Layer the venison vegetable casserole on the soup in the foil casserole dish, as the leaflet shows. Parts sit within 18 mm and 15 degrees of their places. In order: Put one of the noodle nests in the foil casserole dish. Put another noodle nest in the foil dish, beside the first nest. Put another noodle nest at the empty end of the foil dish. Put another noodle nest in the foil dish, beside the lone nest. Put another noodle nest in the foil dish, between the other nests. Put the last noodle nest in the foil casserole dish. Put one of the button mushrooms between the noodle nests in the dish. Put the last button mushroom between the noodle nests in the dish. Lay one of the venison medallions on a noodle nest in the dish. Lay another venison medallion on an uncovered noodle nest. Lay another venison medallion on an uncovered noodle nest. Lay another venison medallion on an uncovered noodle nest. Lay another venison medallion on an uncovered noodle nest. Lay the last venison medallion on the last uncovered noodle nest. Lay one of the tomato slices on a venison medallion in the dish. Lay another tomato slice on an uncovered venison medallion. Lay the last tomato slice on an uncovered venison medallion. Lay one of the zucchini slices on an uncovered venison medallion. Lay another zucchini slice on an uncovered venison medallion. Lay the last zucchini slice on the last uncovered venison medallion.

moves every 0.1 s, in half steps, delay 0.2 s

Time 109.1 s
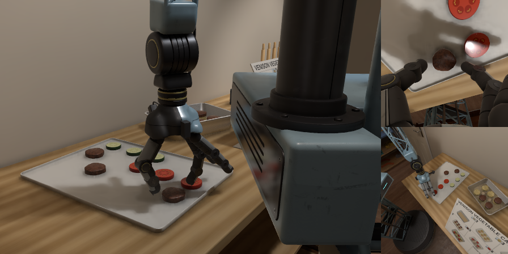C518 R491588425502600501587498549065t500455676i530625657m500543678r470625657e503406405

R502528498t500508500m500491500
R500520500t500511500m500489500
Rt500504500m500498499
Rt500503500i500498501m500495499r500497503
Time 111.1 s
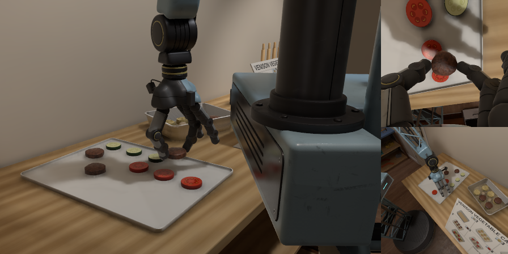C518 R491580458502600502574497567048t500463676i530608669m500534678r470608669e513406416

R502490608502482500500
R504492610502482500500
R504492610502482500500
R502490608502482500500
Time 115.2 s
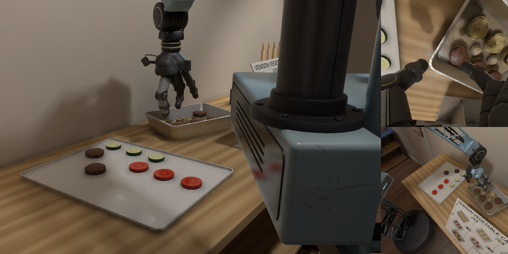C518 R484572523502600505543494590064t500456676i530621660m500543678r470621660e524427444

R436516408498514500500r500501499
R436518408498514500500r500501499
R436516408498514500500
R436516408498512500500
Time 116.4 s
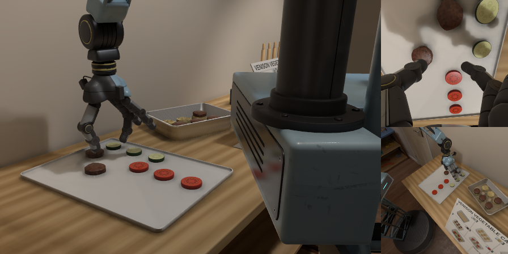C518 R445582467502600502567497574065t500455676i530625657m500543678r470624657e494421415

R482528473
hold
R500498500500500500500
R502498502
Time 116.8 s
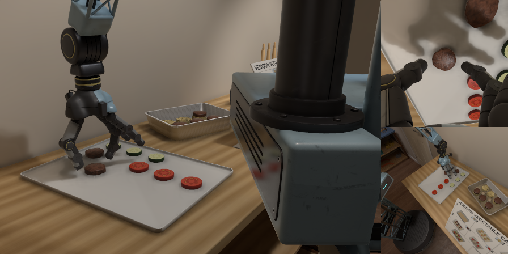C518 R439588458501600501570498571065t500455676i530625657m500543678r470624657e487425410

R500502500t500502500m500498500
R500514500t500505500m500495500
R500526502t500509500m500491500
R500528502t500511500m500489500
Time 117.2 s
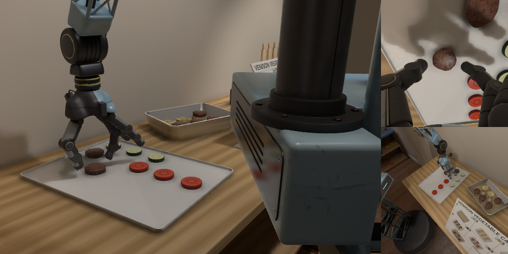C518 R439588458501600501570498571065t500455676i530625657m500543678r470624657e487425410

R500520500t500501500m500498500
R502508500t500504499i500498502m500494499r500497503
Ri500495505r500495504
Ri500493506r500493505
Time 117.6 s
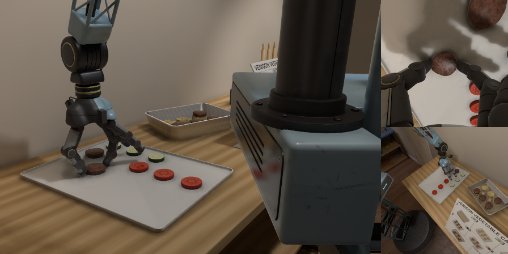C518 R439593458501600501570498571050t500462676i530625657m500535678r470624657e486428412

Ri500494505r500493506
Ri500495504r500495504
R500496500i500496503r500495504
R502488502500502500500i500497502r500493505
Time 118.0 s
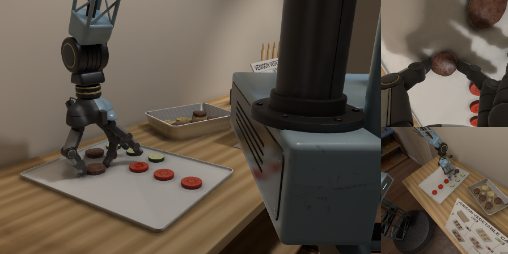C518 R439593458501600501570498571048t500463676i530618662m500534678r470618662e486429412

R507468513500506500500i500497502r500494504
R512450528500510500500i500497502r500495503
R525446558500516500500i500496502
R537456582500520500500
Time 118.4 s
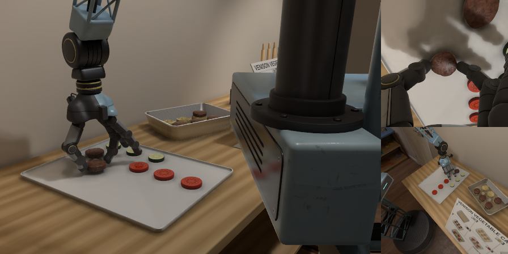C518 R440589460501600501572498569048t500463676i530613666m500534678r470610668e487427411

R545472599500522498500i500496502
R546480602502522498500
R546486602502522498500
R545490601502522500500
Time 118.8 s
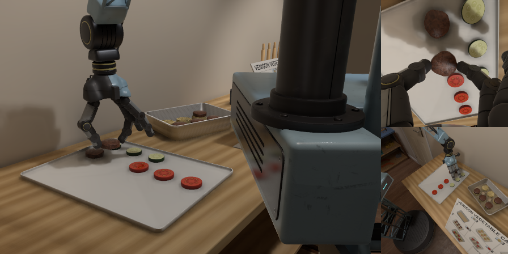C518 R447581476502600501581497558048t500463676i530609669m500534678r470608669e492424416

R546490604502522500500
R546490603502522500500
R546490603500522498500
R548490602500522500500
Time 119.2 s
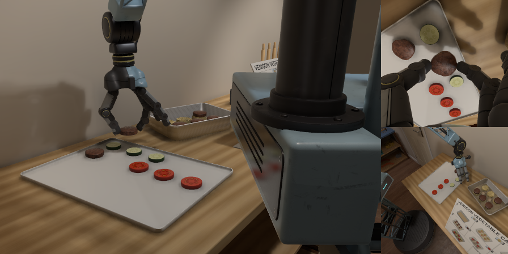C518 R456579497503600502589496545048t500463676i530608669m500534678r470608669e496428424

R546490603502522500500
R546488603502522500500
R546490603502522498500
R546490602502524500500
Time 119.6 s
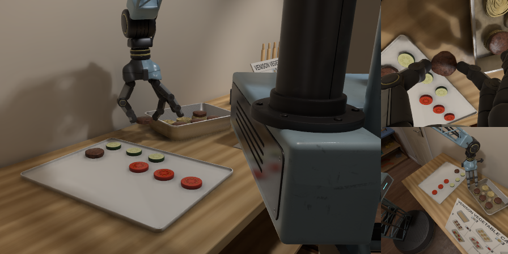C518 R465577518504600501595495530048t500463676i530608669m500534678r470608669e501435434

R546492603502522500500
R547492600502522500500
R540502587502518500500
R530510569502516500500
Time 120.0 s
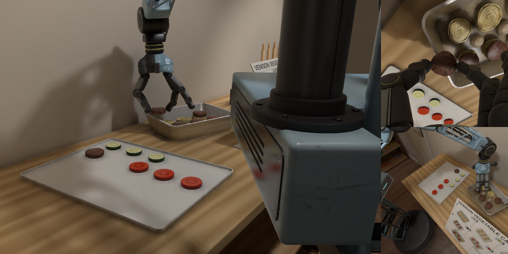C518 R473575537505600501599495516048t500463676i530608669m500534678r470608669e505446444

R517510539
hold
hold
hold
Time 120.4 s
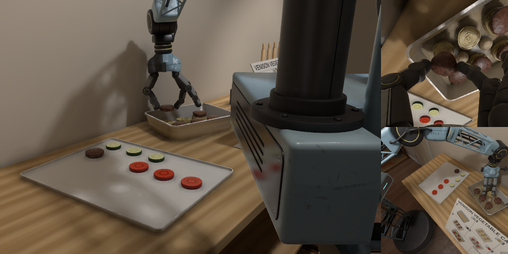C518 R480577551506600500600494505048t500463676i530608669m500534678r470608669e510458452

R500518502500500500500
R501536504
R500548502
R500542500
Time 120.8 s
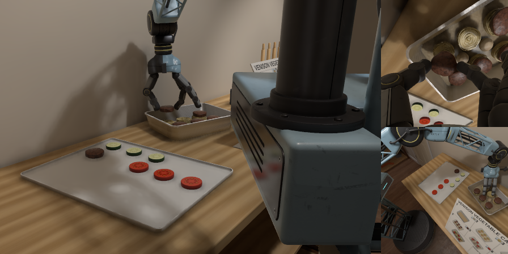C518 R480577551506600501600494505048t500463676i530608669m500534678r470608669e510458452

R500530498
R500518500
R500508500
hold
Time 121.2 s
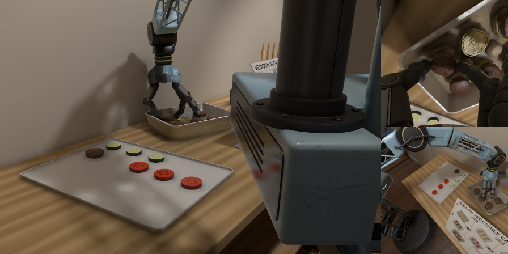C518 R480586552506600500600494505048t500463676i530608669m500534678r470608669e509464454

hold
hold
R500502500m500496499
Rt500501500m500499500
R502502500t500499500m500501500
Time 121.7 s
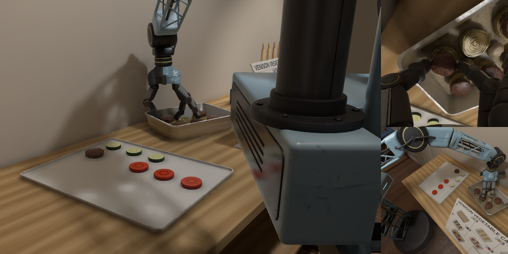C518 R480587552506600501600494505048t500463676i530608669m500534678r470608669e509465454

hold
R500496500t500499500m500501500
R500486500t500498500m500501500
R500462500t500496500m500503500
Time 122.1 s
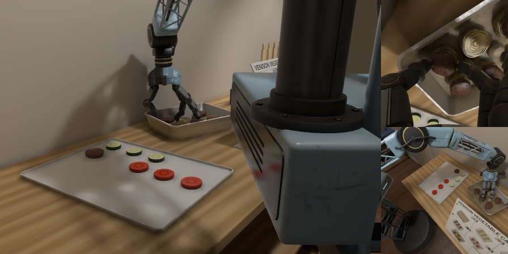C518 R480587552506600501600494505050t500462676i530608669m500535678r470608669e509465454

R497440495t500498500i500501499m500502500r500501499
R482430473t500496500i500509494m500505500r500509494
R461436447498498500500t500494500i500511492m500506500r500511493
R446460424498496500500t500495500i500512491r500512491
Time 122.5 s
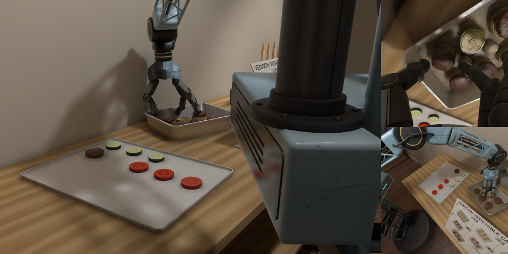C518 R480581551506600501600494505055t500460676i530608669m500537678r470608669e509460453

R437488412498494502500r500508494
R434508408498494502500i500505497r500505495
R434514408500494500500i500503498r500503498
R434518408500496500500i500502498
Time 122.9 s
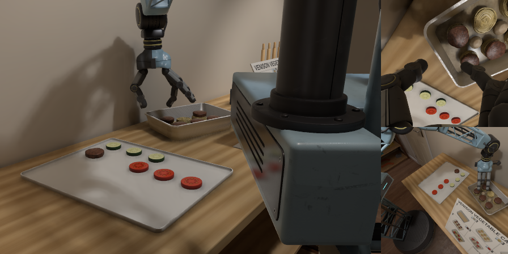C518 R470572538505600501600495508064t500455676i530621660m500543678r470621660e504447444

R434518408498496500500r500501499
R435518410498496502500
R435518410498494502500i500503497
R434518408i500503497
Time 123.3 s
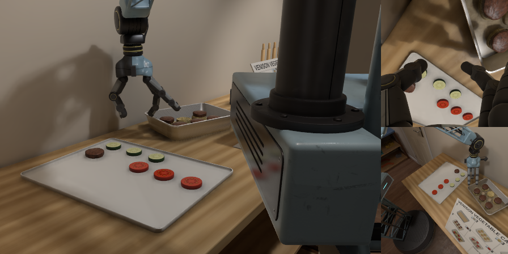C518 R456576519504600501599496511065t500455676i530620661m500543678r470624657e496441434

R434518408500496500500i500503497
R435522410500494502500i500503497e470492460
R438526414498494502500i500503497
R452536431498496502500i500503497
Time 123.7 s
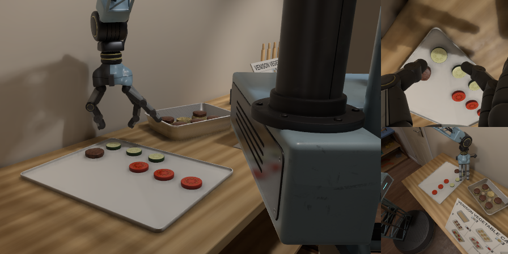C518 R443580501503600501599497514065t500455676i530618663m500543678r470624657e488438424

R464542449i500504496
R482530473500498500500
Ri500506495
hold
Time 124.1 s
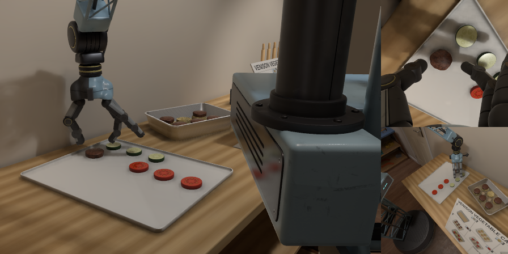C518 R433585487502600500598498517065t500455676i530616665m500543678r470624657e483439418

hold
R500514502t500502500i500508493m500498500
R500528502t500505500i500507494m500495500
R500530502t500508500m500491500
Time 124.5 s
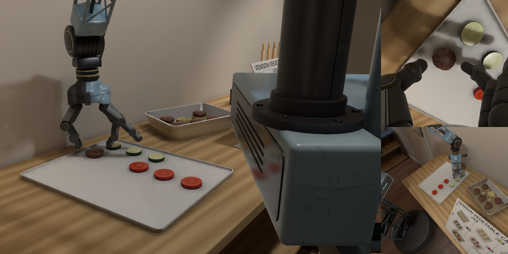C518 R432588485502600500598498518065t500455676i530618663m500543678r470624657e482440417

R500520502t500511500m500489500
R502508500t500504500m500498499
Rt500503500i500498501m500495499r500497503
Ri500495504r500494505
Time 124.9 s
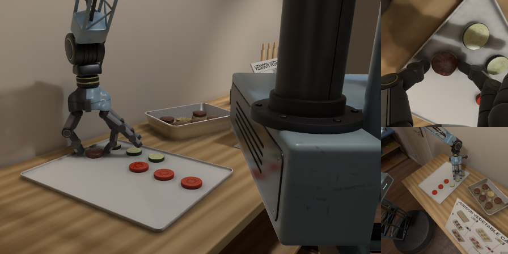C518 R432593485502600500598498518054t500460676i530624658m500537678r470624657e481443419

Rt500503499i500494505m500494499r500493506
Ri500492506r500492506
R500496500i500492506r500492506
R500488502i500493505r500492506
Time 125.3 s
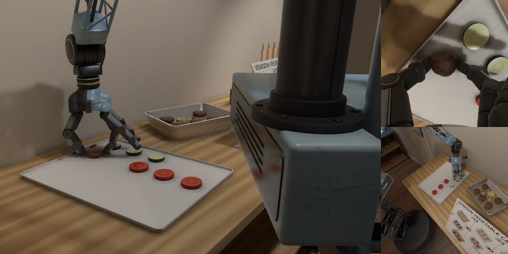C518 R432593485502600500598498518048t500462676i530620661m500534678r470619661e481443419

R508466510i500494504r500494504
R520448524500502500500
R540444548500504500500
R559454569500506498500
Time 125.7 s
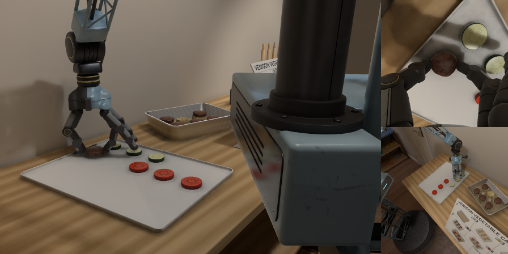C518 R432591486502600500598498518048t500463675i530611667m500534678r470610668e482442419

R570468583500506498500
R570478585
R571482587500504500500
R571484589500506498500
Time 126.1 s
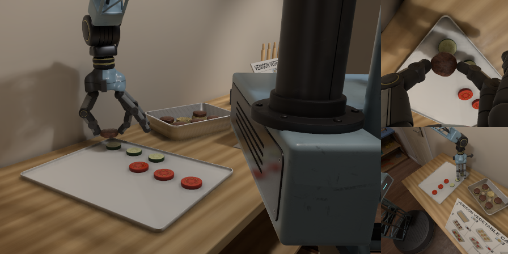C518 R441582496503600501599497515048t500463675i530609669m500534678r470608669e489437423

R573486586500506498500
R571486587502506498500
R571484587502506500500
R571486587
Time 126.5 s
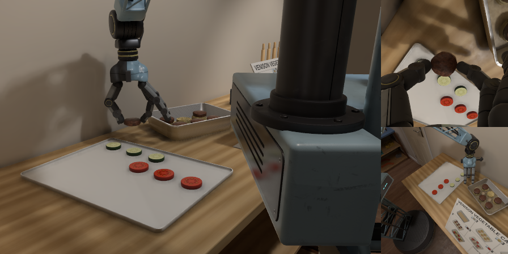C518 R457578516504600500599496511048t500463675i530609669m500534678r470608669e496440433

R573488586500504498500
R573488586500506498500
R571484587502506500500
R571486587502506500500
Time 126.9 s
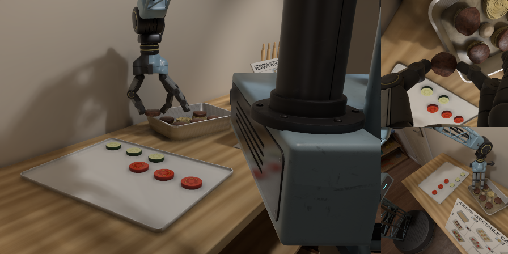C518 R471575534504600500600496508048t500463675i530609669m500534678r470608669e504445443

R571490587
R570500583500504498500
R559514569502504498500
R542528550502504500500
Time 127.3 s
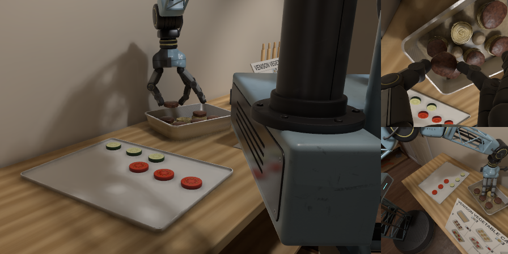C518 R485572551505600500600495504048t500463675i530609669m500534678r470608669e513453452

R518524525
R506510509
hold
hold
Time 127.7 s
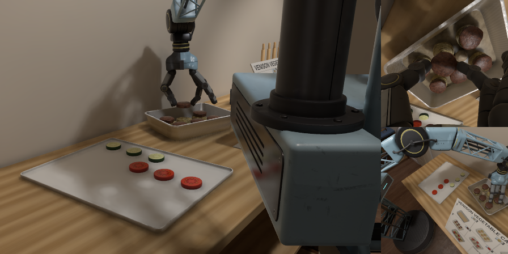C518 R495577562506600500600494502048t500463675i530609669m500534678r470608669e519464459

R500518500
R500538500
R500548500
R500540500
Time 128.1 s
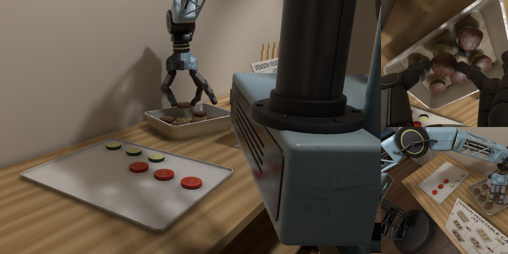C518 R495577563506600500600494502048t500463675i530609669m500534678r470608669e519464459

R502530498
R500520500
R500508500
hold
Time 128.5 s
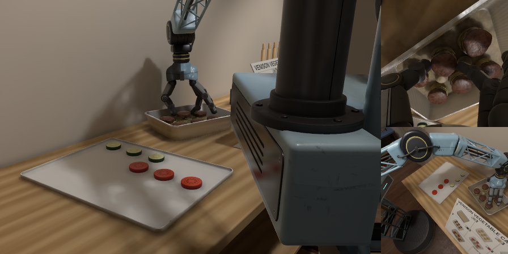C518 R495585562506600500600494502048t500463675i530609669m500534678r470608669e519470461

hold
hold
R500502500i500499501m500496500
R500502500t500501500i500499500m500499500
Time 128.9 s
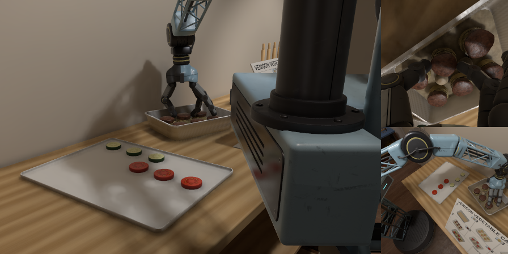C518 R495587562506600500600494502048t500463675i530609669m500534678r470608669e519470461

Rt500499500i500500499m500501500
Ri500501499
R502496500t500499500m500501500
R500488500t500498500
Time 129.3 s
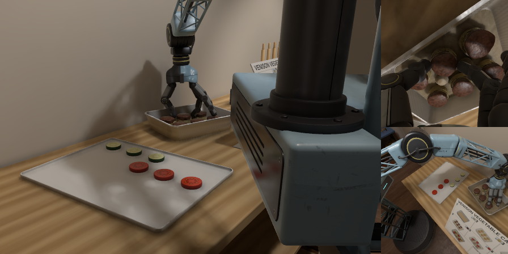C518 R494587562506600500600494502050t500462675i530608669m500535678r470608669e519471461

R499462494t500496500m500503500
R496440480t500498500i500502499m500502500r500502499
R487438450t500496500i500508495m500505500r500509494
R477454417498500500500i500510493m500505500r500512492
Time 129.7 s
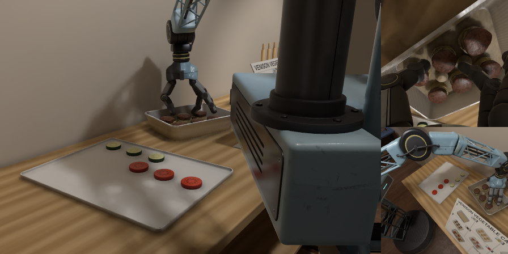C518 R494583562506600500600494502054t500460675i530610668m500537678r470609669e519468460

R469476396498500502500i500510492r500511492
R467492389t500498501i500507494r500507494
R468506384i500505496r500504496
R466510387498500500500t500499500r500503497
